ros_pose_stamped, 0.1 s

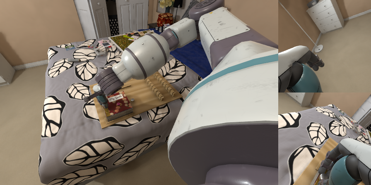R 589 -359 772, -1 1 -100, 90 -44 -1, 12, tips 22 40 154, 34 73 154, 9 72 154. L 788 338 1075, 0 0 -100, -100 0 0, 119, tips 22 14 152, 30 -130 154, 6 -130 154. Base. Head -60 45. Camera 201 -71 1299, 35 -61 -71, -87 -50 0
right_pose: {position: {x: 0.5889, y: -0.3587, z: 0.7724}, orientation: {x: -0.850, y: -0.527, z: 0.001, w: 0.005}}
right_gripper: {position: 0.0117}
right_thumb: {thumb_x: 0.0216, thumb_y: 0.0404, thumb_z: 0.1536}
right_index: {index_x: 0.0341, index_y: 0.0729, index_z: 0.1541}
right_middle: {middle_x: 0.0091, middle_y: 0.0721, middle_z: 0.1543}
left_pose: {position: {x: 0.7880, y: 0.3378, z: 1.0746}, orientation: {x: -0.707, y: 0.707, z: 0.000, w: 0.001}}
left_gripper: {position: 0.1190}
left_thumb: {thumb_x: 0.0215, thumb_y: 0.0137, thumb_z: 0.1519}
left_index: {index_x: 0.0299, index_y: -0.1296, index_z: 0.1536}
left_middle: {middle_x: 0.0058, middle_y: -0.1301, middle_z: 0.1545}
base: {forward: 0.0000, left: 0.0000, turn_left: 0.000}
head: {pan: -1.048, tilt: 0.784}

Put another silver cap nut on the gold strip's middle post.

right_pose: {position: {x: 0.5902, y: -0.3588, z: 0.7729}, orientation: {x: -0.953, y: -0.303, z: 0.005, w: -0.003}}
right_gripper: {position: 0.0000}
right_thumb: {thumb_x: 0.0213, thumb_y: 0.0528, thumb_z: 0.1502}
right_index: {index_x: 0.0324, index_y: 0.0665, index_z: 0.1522}
right_middle: {middle_x: 0.0084, middle_y: 0.0655, middle_z: 0.1514}
left_pose: {position: {x: 0.7885, y: 0.3383, z: 1.0742}, orientation: {x: -0.707, y: 0.707, z: 0.000, w: 0.000}}
base: {forward: -0.0001, left: 0.0000, turn_left: 0.000}
head: {pan: -1.046, tilt: 0.785}
